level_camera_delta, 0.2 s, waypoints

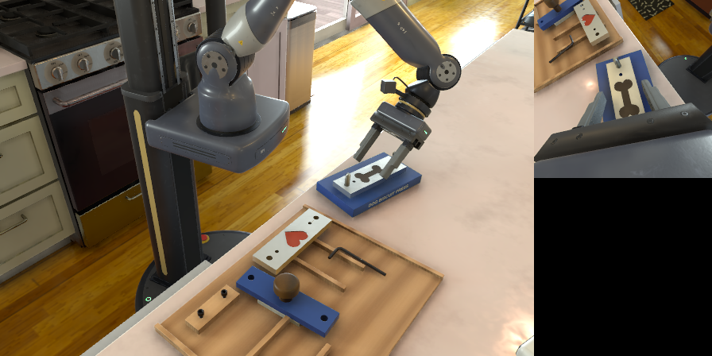R 219 547 801, -57 72 -40, -58 0 81, 65. Base. Camera 609, 0 59 81, 100 0 0

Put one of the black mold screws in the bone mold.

R491468490502500496464 B500500500
